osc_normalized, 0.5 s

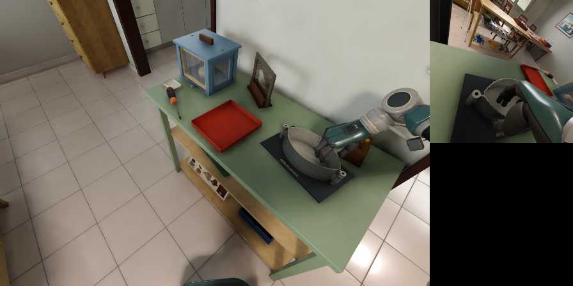R 454 -405 55, 0 0 -100, 4 100 0, 30, tips 15 24 124, 24 69 125, 6 69 125, -10 40 66, -21 39 60. Base. Camera 129 -11 564, 63 -4 -77, -8 -100 0

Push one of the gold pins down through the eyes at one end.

[0.037, -0.060, 0.102, 0.000, 0.000, 0.000, 0.38, 0.000, 0.000, 0.000, 0.000, 0.000, 0.000, 0.000, 0.000, 0.000, 0.000, 0.000, 0.000, 0.000, 0.000, 0.000, 0.000, 0.000, 0.000]
